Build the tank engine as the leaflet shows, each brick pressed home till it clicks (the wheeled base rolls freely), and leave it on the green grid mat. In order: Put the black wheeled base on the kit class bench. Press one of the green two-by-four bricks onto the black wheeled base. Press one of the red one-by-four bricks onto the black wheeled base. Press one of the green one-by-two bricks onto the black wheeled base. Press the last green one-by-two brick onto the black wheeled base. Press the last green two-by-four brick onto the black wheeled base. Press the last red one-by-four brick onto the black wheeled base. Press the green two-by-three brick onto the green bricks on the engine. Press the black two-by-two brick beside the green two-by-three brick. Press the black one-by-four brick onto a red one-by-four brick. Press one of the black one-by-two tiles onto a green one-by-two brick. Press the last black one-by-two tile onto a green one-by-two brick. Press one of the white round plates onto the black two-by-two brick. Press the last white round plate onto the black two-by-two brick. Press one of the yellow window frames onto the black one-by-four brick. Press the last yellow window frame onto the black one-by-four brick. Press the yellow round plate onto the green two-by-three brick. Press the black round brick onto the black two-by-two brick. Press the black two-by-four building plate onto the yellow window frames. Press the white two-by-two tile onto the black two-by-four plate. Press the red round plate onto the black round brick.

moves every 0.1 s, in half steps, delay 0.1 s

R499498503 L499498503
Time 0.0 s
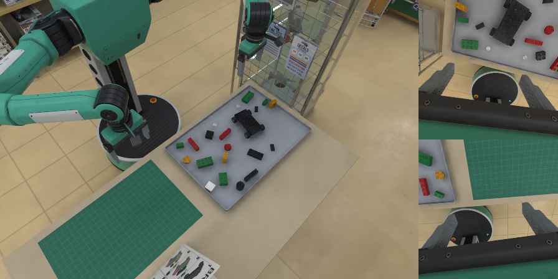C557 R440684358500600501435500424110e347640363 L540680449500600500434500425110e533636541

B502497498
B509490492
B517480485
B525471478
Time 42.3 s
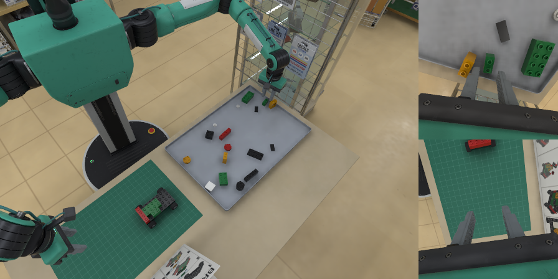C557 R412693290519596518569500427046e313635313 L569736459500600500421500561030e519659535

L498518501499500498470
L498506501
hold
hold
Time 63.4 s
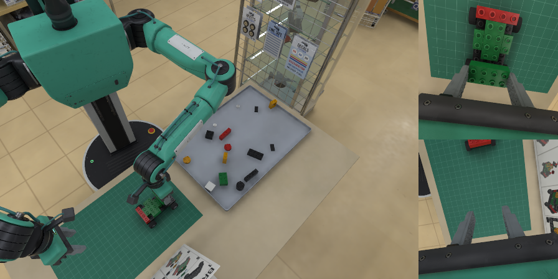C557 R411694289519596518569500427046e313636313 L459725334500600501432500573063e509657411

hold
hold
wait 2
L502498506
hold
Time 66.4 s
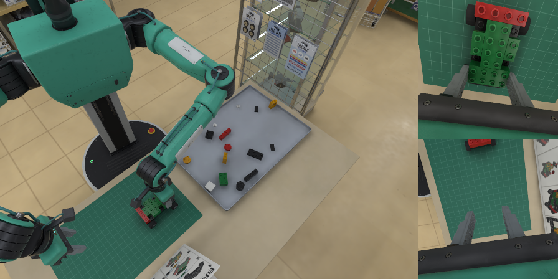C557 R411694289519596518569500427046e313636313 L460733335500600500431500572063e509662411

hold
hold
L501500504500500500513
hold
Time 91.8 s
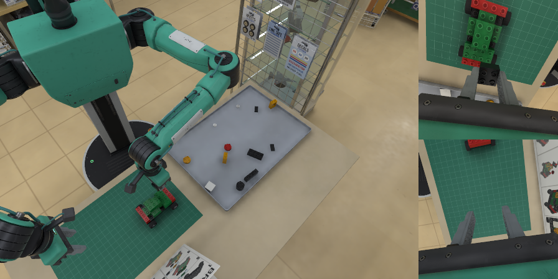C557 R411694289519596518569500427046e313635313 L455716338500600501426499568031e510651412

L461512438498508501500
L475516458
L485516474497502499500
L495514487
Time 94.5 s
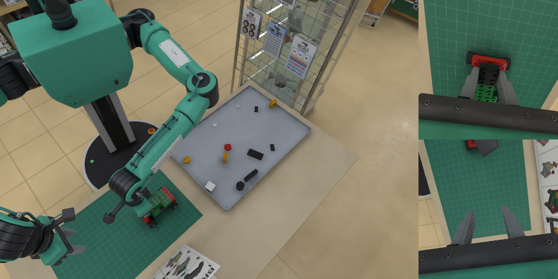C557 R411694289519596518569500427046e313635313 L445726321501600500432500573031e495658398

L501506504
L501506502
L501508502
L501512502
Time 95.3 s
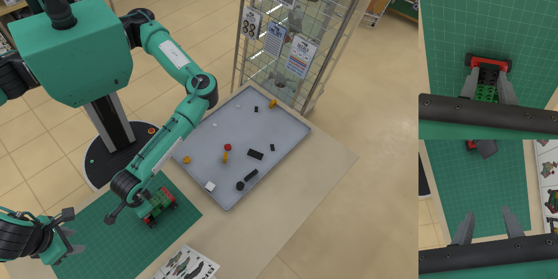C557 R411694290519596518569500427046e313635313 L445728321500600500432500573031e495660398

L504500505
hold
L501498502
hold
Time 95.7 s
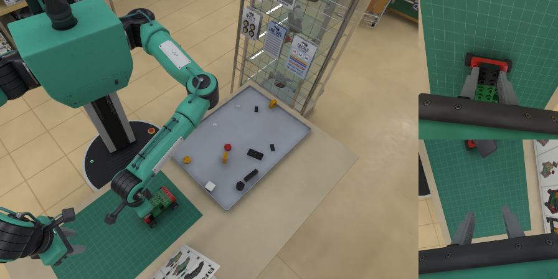C557 R411694289519596518569500427046e313635313 L445728321500600500432500573031e495660398

hold
hold
hold
L501498504500500500513
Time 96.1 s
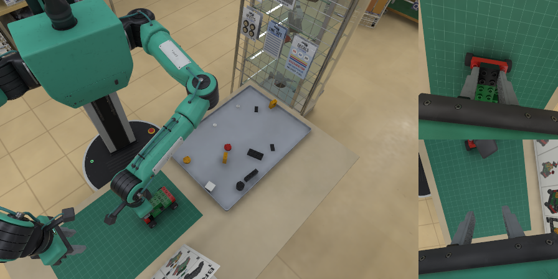C557 R411694289519596518569500427046e313635313 L445728321500600500432500573031e495660398

hold
hold
hold
L501494502
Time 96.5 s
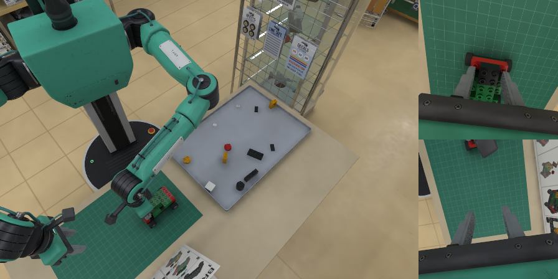C557 R411694289519596518569500427046e313635313 L445728321500600500432500573044e495660398

L501476502
L507456506
L540452521
L580460535e553478544
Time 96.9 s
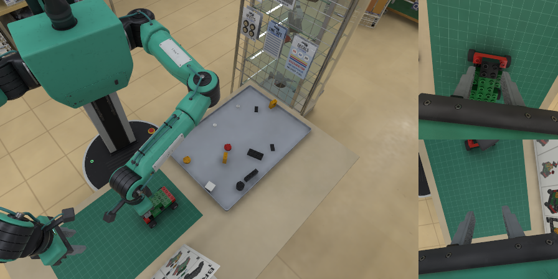C557 R411694289519596518569500427046e313635313 L447722321500600500432500573044e496657399

L608476546500502500500e566482560
L619490552500502500487e571494571
L622498553500502500500e568504575
Re507498497 L623496551500502500500e559500574
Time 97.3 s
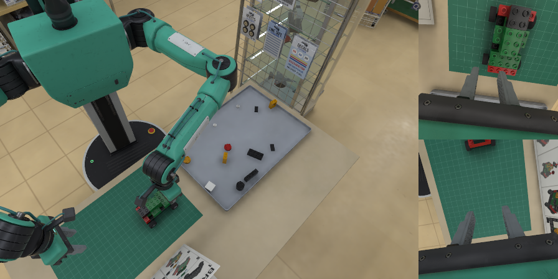C557 R412693289519596518569500427046e313635313 L471718331500600499433501574031e510654412

R502502506 L622504553e552504574
R508504510 L622504553502502499500e546504574
R527516526504500494500 L621502552500504500500e539504566
R546536546507500491500 L621506552500504500500e534508564
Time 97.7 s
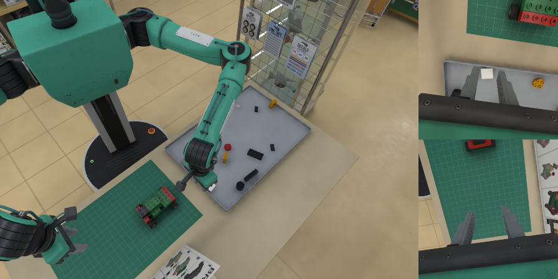C557 R413695291520596519569500427046e314634313 L498719343500600500434500575031e523653429

R562546560511500489500 L621510552e529508564
R571554567512500487500 L622516553500502500500e524514557
R574554568512500487500 L619518552e520512550
R569552567512500487500 L613522548500502500500e514512542
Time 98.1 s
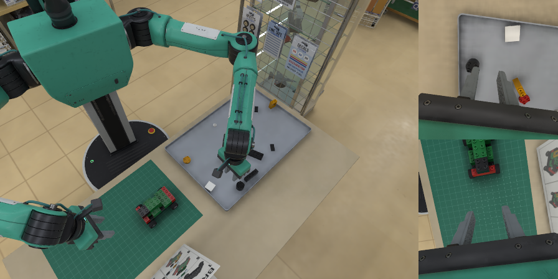C557 R427706304528592527569500427046e320640311 L525722354499600500436500577031e530655445

R561546558510502487500 L591528540
R549538548508502488500 L565530528
R529522531505500492500 L534522515
R514512518 L511516506
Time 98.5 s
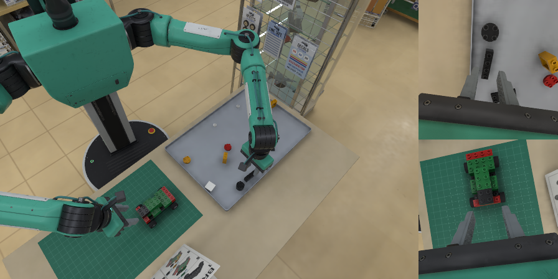C557 R440716316535588533568500427046e328647309 L543728362499600500436500577031e532658453

R505502507501500497500 L501506502
R499500503502500499500
L498498501
R498498501
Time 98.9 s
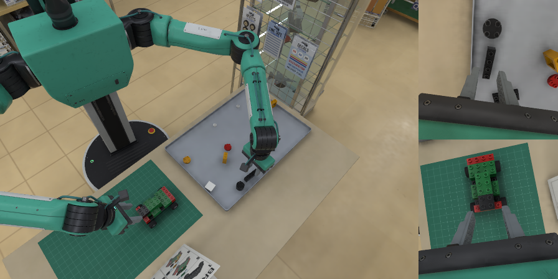C557 R441717317536587534568500427046e330649309 L544730362499600500436500577031e532660453

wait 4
L496498500
hold
L496496500
hold
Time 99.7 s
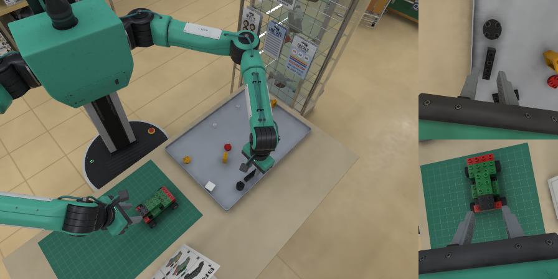C557 R441716317536587534568500427046e330649309 L543730362500600500436500577031e532660453

hold
hold
R499502503 L498506501
R502508506 L498518501
R510526515 L499536503
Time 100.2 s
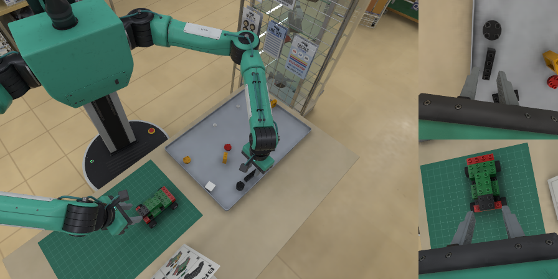C557 R441717317536587534568500427046e330649309 L543730362500600500436500577031e532660453

R517540521 L499546503
R515540522 L498536501
R511532517 L498518501499502498469
R505518513 L496504501
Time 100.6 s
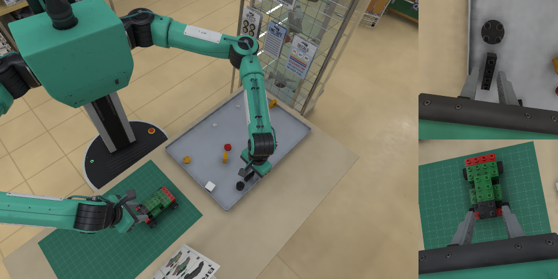C557 R444724321536587534568500427046e333652309 L543739362499600500437500577031e532664452

R501510508 L497498503500500500500e498496488
L499494503
R501500502500500500481 L497484499
L491452499500508500500
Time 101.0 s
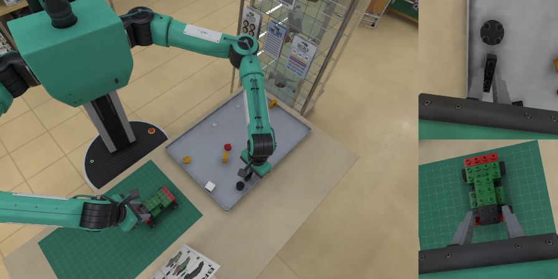C557 R445727322536587534568500427046e335653309 L543739362500600500437500578015e532663452

L477420496500518500500
L441414486500536500500
Re504502500 L406428474502552499500e492468473
R497496499499500498494 L384446468502564499500e487474456
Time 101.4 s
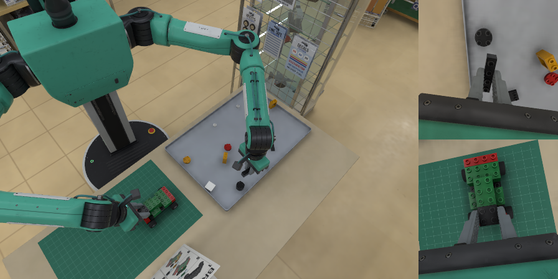C557 R445727322536587534568500427031e335653309 L537726360500600499449500586015e532658452

L377460466500568500500e484482453
L375474465500572500500e480486448
L373482466500574500500
L372486464500574500500
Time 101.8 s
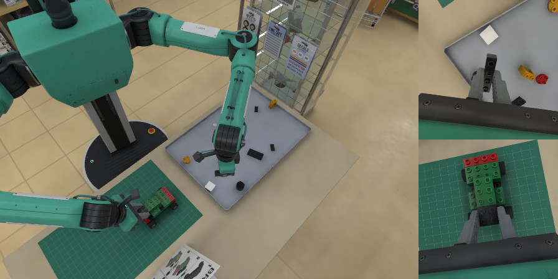C557 R445727322537587534568500427031e335653309 L511717352500600500499500600015e529653443

R499498503 L373494466500572500500
L375500467500566500500e462502429
L385504470501558502500e457498429
L404510475501544502500
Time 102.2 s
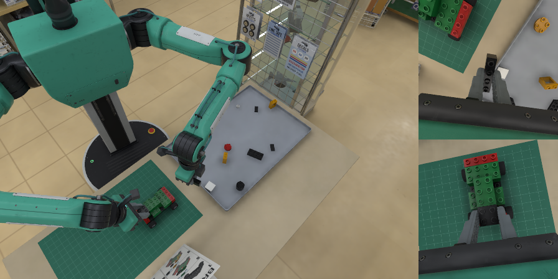C557 R445727322537587534568500427031e335653309 L483716344501600500551500586015e522653428

L426514480498530501500
L447514486498520501500
L467516493500512500500
L485514499
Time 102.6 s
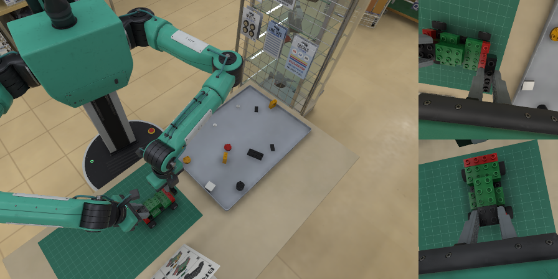C557 R445727322537587534568500427031e335653309 L466719339500600500572500570015e515654417

L496510501498502501500
hold
hold
L499498503
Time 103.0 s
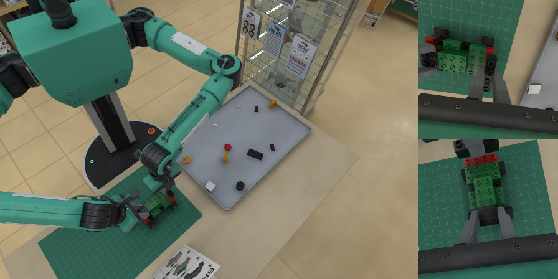C557 R445727322537587534568500427031e335653309 L464721338500600500573500568015e514656416

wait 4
R501496504 L501498504
hold
hold
hold
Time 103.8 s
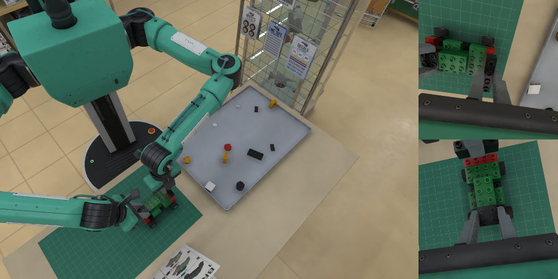C557 R445727322537587534568500427031e335653309 L464721339500600500573500568015e514656416

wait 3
L499514503
L498528501
L498524501
L499512503
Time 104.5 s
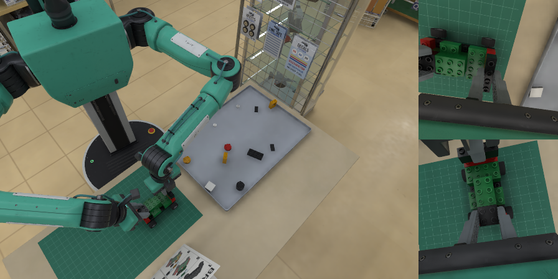C557 R445727322537587534568500427031e335653309 L464725339500600500573500568015e514658416

L499506503
L501504502
L501506502
L499510503
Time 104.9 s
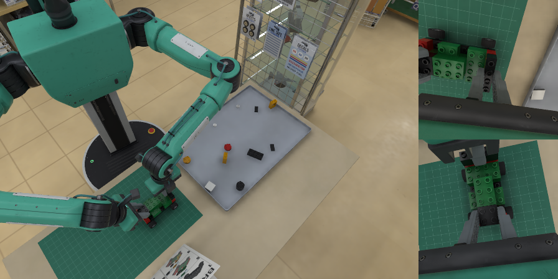C557 R445727322537587534568500427031e335653309 L464727339500600500573500568015e514659416

L499512503
L500514504
L500514504
hold
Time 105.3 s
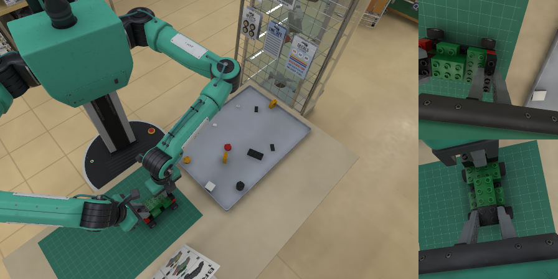C557 R445727322536587534568500427031e335653309 L464728338500600499574500568015e514660416

L499504503
L499500503
L499498503
hold
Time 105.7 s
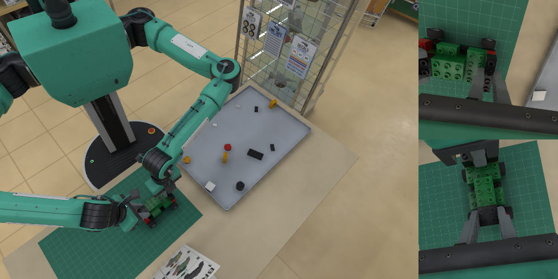C557 R445727322537587534568500427031e335653309 L464728338500600500573500568015e514660416

hold
L500502504
L499504503
L499508503e496502495
L499512503e496502495
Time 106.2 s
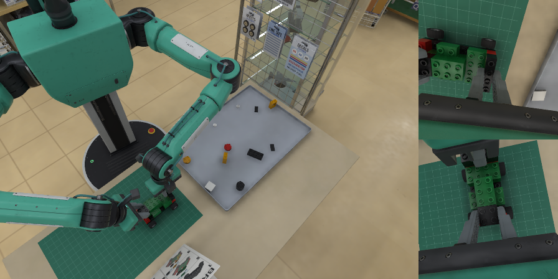C557 R445727322537587534568500427031e335653309 L464728338500600499573500568015e514660416

L500514504
hold
L500510504
L500506504
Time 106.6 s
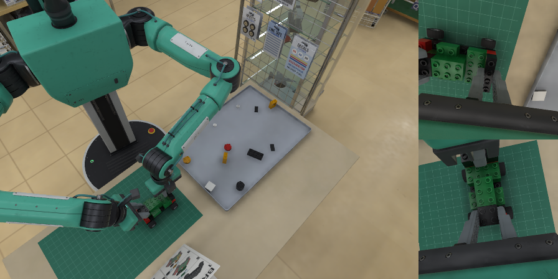C557 R445727322537587534568500427031e335653309 L464728338500600499574500568015e514659416

L499502503
L499500503
hold
hold
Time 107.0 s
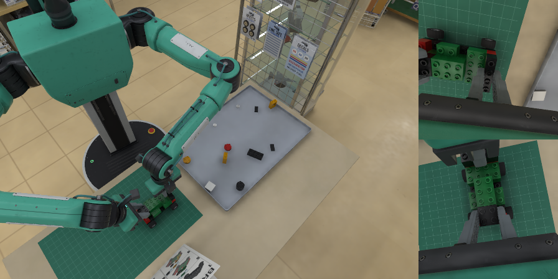C557 R445727322537587534568500427031e335653309 L464728338500600500573500568015e513659416

L499500503500500500514
hold
hold
hold
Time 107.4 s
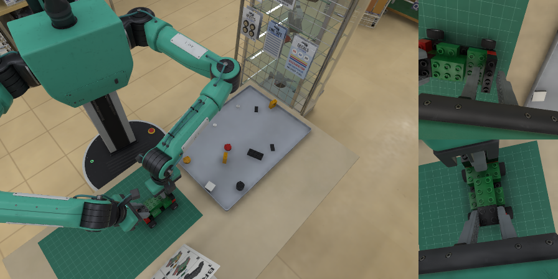C557 R445727322537587534568500427031e335653309 L464728339500600500573500568029e513659416

hold
R499502503
R499506503
R498508501
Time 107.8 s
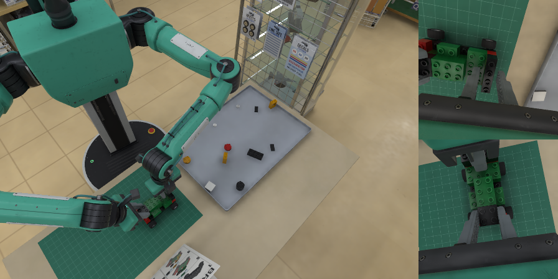C557 R445728322537586534568500427031e335653309 L464728339500600500573500568029e513659416

R498510501 L501498502
hold
R499508503
R499504503
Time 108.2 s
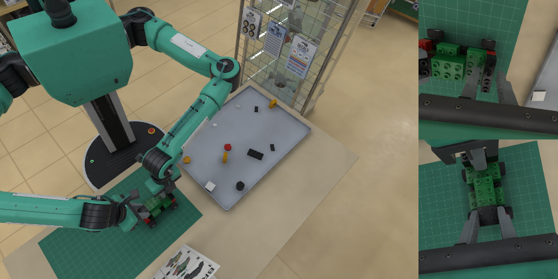C557 R445728322537586534568500427031e335653309 L464728339500600500573500568029e513659416

R499500503
R499498503
R499496503
hold
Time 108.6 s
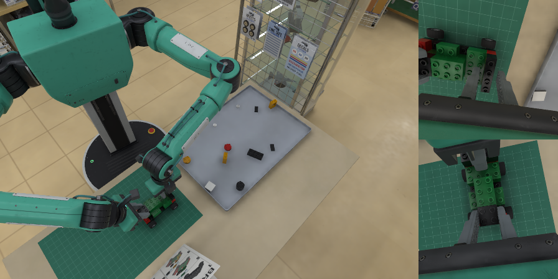C557 R445727322537586534568500427031e335653309 L464728338500600500573500568029e513659416

hold
hold
hold
L499488503
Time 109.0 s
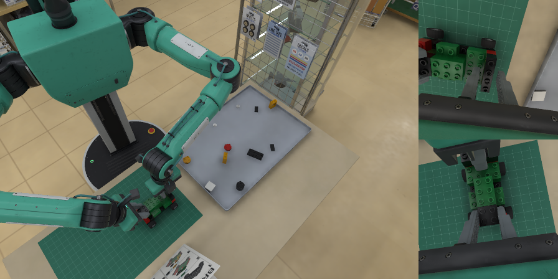C557 R445727322537587534568500427031e335653309 L464728339500600500573500568029e513659416

L499480503
L501478502
R501498502 L501480502
L498486501
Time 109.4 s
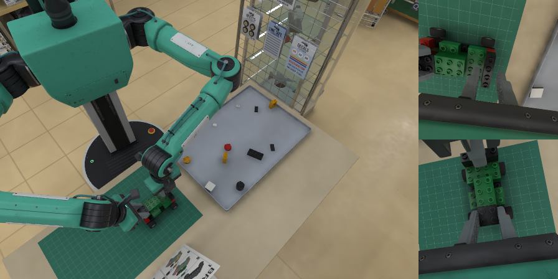C557 R445727322537587534568500427031e335653309 L464725339500600500573500568029e514658416

hold
hold
L501498502500500500471
hold
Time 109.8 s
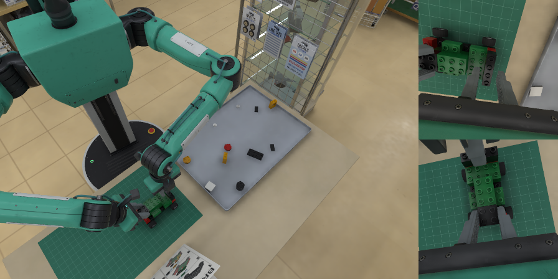C557 R445727322537587534568500427031e335653309 L464724338500600500573500568029e514657416

hold
hold
L499500503
L499504503
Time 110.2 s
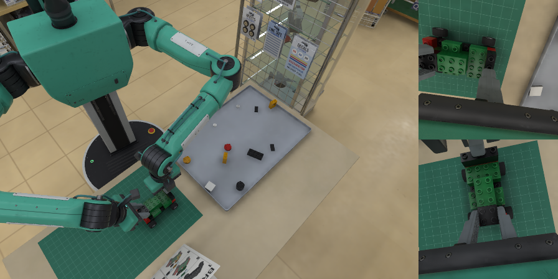C557 R445727322537587534568500427031e335653309 L464723338500600500573500568000e514657416

L499506503
L501508502
L501510502
L501510502
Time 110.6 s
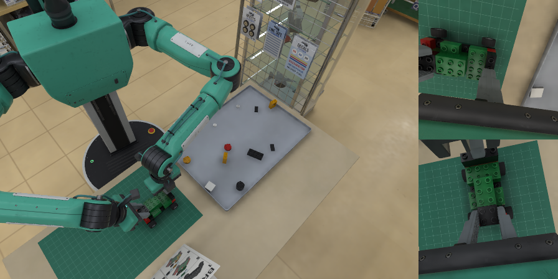C557 R445727322537587534568500427031e335653309 L464725338500600500573500568000e514658416

L501514502
L501516502
L501514502
L501510502
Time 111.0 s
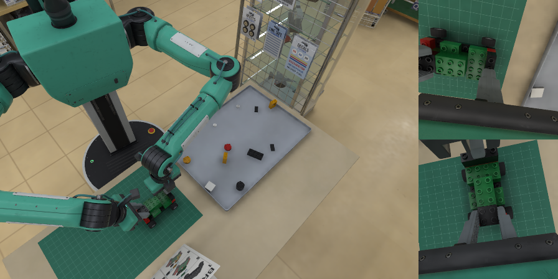C557 R445727322536587534568500427031e335653309 L464725338500600500574500568000e513658416

L501502502
L501496502
L501490502
hold
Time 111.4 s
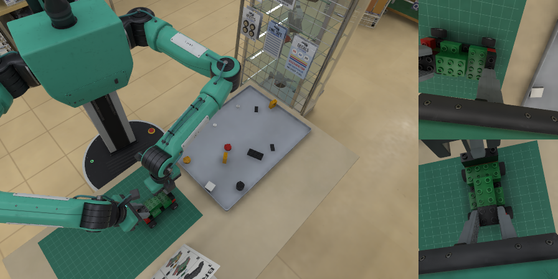C557 R445728322537586534568500427031e335653309 L464725338500600500573500568000e513658416

L500494504
hold
hold
hold
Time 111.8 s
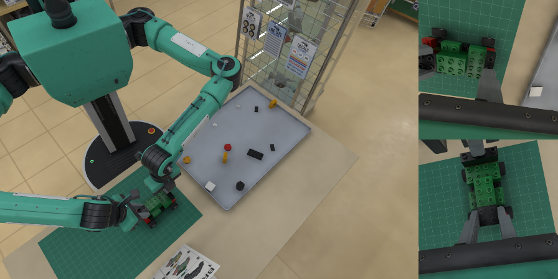C557 R445727322537587534568500427031e335653309 L464724339500600500573500568000e514657416

R499498503500500500515
hold
hold
hold
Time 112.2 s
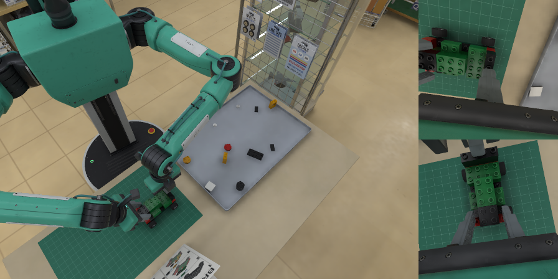C557 R445727322537587534568500427046e335653309 L464724339500600500573500568000e514657416

L498496501
R498496501 L499490503
R494490496498500501500 L507482506500498500500
R476474482497500503500e502498499 L538474522500492500500e521484526
R458456463494500507500e473474502 L572472541500486500500e543484554
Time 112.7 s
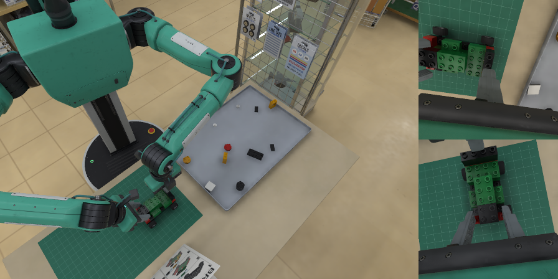C557 R444726321536587533568500427046e335653309 L466721339500600500573500569000e514657417

R444440451490500508500e485478499 L599478556500480500500e551488577
R438432445489500511500e459458505 L612486562500478500540e549492588
R432434441489502511500 L617492564500474500540e545498588
R431432439491502510500 L617492564500472500538e541502589
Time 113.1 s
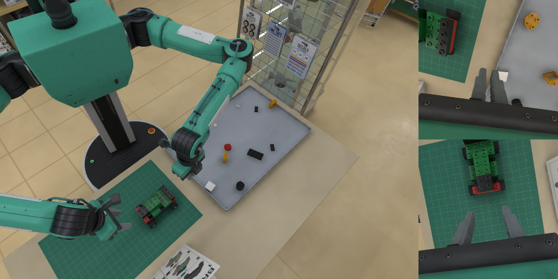C557 R432713309530591527568499427046e326645309 L488717351500600500561500579019e524653433

R431432439492500512500 L615496563500472500500e533506584
R434432440490500513500e489476504 L615500563500470500500e526502582
R444444449492500512500e476484509 L617506564502470499500e518506579
R454452460492500507500e486478508 L616502562500470500500e516504573
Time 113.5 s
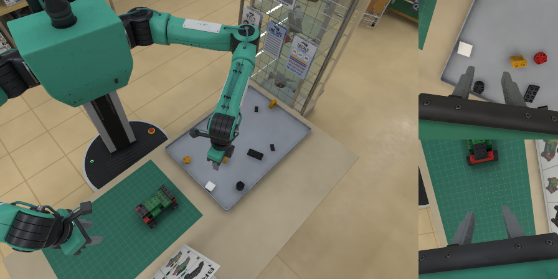C557 R417699296522595521568500426046e317637312 L514717365500600500542500591046e532653453

R468468474 L615504563500470500500e512506570
R482484486497500503500 L615508565500470500500e508506559
R493492494 L616512562502470499500e505508552
L615516563502472499500e502508544
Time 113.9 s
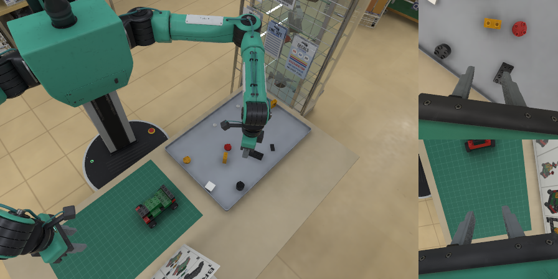C557 R412693290519597517568500427046e313633313 L539719379499600500520500598046e535654470

L612520562499476498500e502508538
L606524557499478498500e501512530
L585530546500482500500
L558534533500488500500
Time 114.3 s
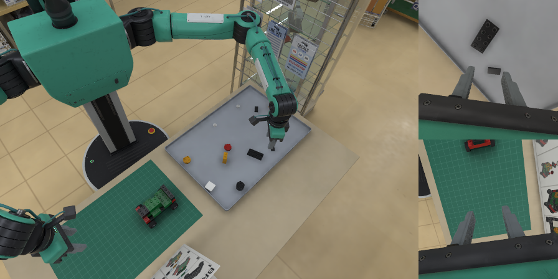C557 R412693290519597517568500427046e313633313 L564724392499600500501500600046e536656479

L531528518499494498500
L511516506
L501506502
hold
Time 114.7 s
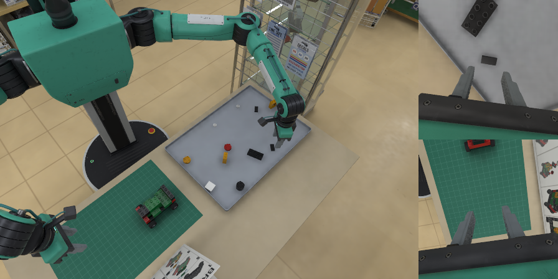C557 R412693290519597517568500427046e313633313 L570730395500600499497501600046e536659481

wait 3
R496500501 L496496500
hold
L497498499
L497498499
